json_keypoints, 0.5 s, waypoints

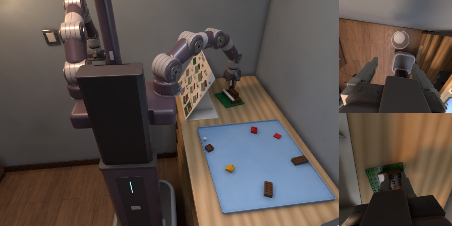R 437 -587 58, 13 -4 -99, 29 -95 7, 31. L 477 226 197, 0 0 -100, 0 -100 0, 94. Base. Camera -866 -194 886, 79 0 -62, -2 -100 -4
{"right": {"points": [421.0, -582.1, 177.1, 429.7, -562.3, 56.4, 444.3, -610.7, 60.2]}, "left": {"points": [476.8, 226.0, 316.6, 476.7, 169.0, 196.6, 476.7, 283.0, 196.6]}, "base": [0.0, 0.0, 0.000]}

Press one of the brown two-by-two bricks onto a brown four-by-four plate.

{"right": {"points": [421.3, -582.2, 172.1, 434.0, -576.4, 52.5, 439.9, -595.9, 53.9]}, "left": {"points": [477.5, 225.8, 316.3, 477.3, 169.0, 196.2, 477.3, 283.0, 196.3]}}
